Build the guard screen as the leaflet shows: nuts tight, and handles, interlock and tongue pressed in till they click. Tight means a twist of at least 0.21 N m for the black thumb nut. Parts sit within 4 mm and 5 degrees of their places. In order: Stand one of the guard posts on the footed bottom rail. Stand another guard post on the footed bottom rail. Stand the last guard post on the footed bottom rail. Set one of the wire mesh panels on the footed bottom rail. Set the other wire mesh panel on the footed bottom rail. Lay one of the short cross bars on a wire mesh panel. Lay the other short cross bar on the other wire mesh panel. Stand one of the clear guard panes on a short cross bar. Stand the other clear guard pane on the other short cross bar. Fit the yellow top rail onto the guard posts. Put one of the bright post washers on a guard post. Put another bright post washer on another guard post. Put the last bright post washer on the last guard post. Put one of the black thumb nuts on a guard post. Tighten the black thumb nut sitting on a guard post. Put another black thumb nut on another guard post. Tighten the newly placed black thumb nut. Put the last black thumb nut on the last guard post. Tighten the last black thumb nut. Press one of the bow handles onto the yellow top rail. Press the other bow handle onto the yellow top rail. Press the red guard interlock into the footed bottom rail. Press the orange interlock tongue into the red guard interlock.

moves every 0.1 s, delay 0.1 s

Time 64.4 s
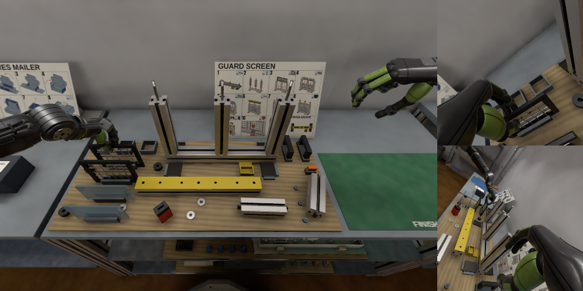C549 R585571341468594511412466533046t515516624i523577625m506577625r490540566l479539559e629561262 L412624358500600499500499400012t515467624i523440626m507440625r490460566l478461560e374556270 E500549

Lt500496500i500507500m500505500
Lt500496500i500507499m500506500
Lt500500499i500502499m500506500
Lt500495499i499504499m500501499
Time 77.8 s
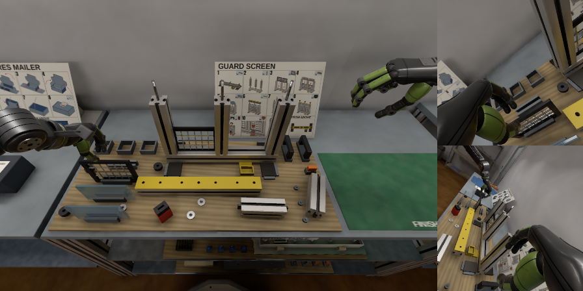C549 R585571342468594511412466533046t515516624i523577625m506577625r490540566l479539559e629560262 L412614341500600499500499400020t515471624i524435625m507436625r490460566l479461560e368552255 E500549

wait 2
L500498499
hold
L501498500
hold
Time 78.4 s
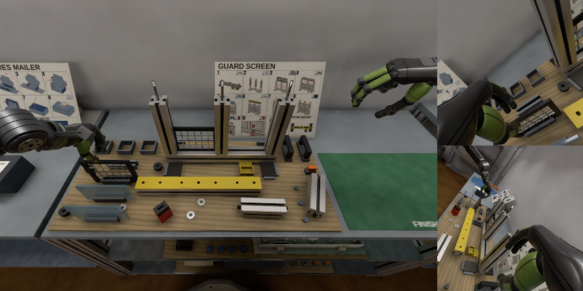C549 R585571342468594511412466533046t515516624i523577625m506577625r490540566l479539559e629560262 L412614341499600499500499400020t515471624i524435625m507436625r490460566l479461560e368552256 E500549

hold
L500499499
hold
L500501499
L500508499
L500516499
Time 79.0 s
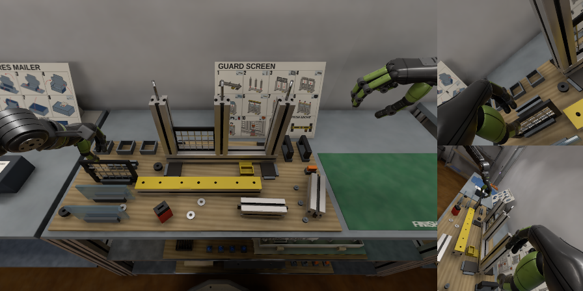C549 R585571342468594511412466533046t515516624i523577625m506577625r490540566l479539559e629560262 L412614341499600499500499400020t515471624i524435625m507436625r490460566l479461560e368552256 E500549

L500518499
L500516499
L500512500
L500509499
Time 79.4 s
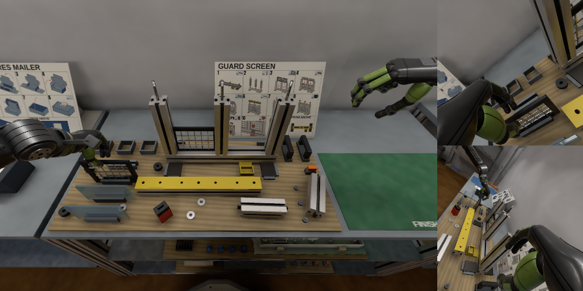C549 R585571342468594511412466533046t515516624i523577625m506577625r490540566l479539559e629560262 L412621341499600499500499400020t515471624i524435625m507436625r490460566l479461560e369553257 E500549

L499504499
hold
L500499499
Lt500496500i500504500m500505500
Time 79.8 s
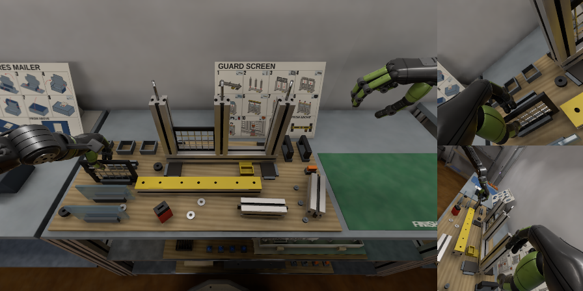C549 R585571342468594511412466533046t515516624i523577625m506577625r490540566l479539559e629560262 L412624341499600499500499400020t515471624i524435625m507436625r490460566l479461560e369554258 E500549

L500499499
Lt500496500i500504500m500505500
Lt500496500i500504500m500505500
Li500504500m500505500
